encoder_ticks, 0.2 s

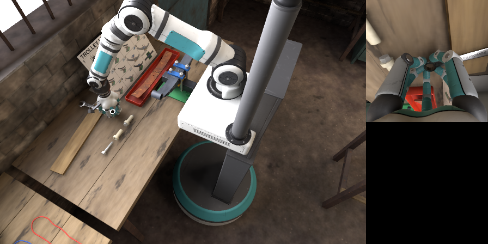R joints -17 54 97 1 33 82, 565 162 873, -5 0 -100, 41 -91 -2, 21, tips 0 -15 145, 22 -8 146, 14 21 146, -10 12 145, -12 -4 145. Torso joints 811. Base. Camera -76 649 1923, 24 -48 -85, -90 -44 0
1850,2657,3149,2063,2419,2978,21,0,-15,145,22,-8,146,14,21,146,-10,12,145,-12,-4,145,811,0,0,2048

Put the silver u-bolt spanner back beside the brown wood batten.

1850,2657,3149,2063,2419,2978,6,0,-6,140,6,-1,137,5,3,136,1,3,138,2,1,137,812,0,0,2048
